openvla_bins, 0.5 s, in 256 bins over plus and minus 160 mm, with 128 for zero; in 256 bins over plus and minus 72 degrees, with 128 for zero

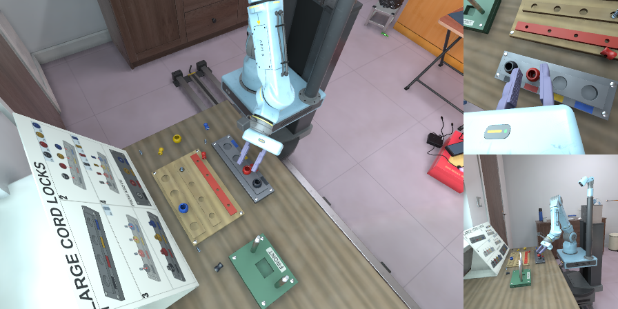R 30 17 755, -44 90 6, -86 -44 25, 31. Base. Camera 695, 4 -53 -85

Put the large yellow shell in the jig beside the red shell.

88 88 130 130 149 156 122 128 128 128
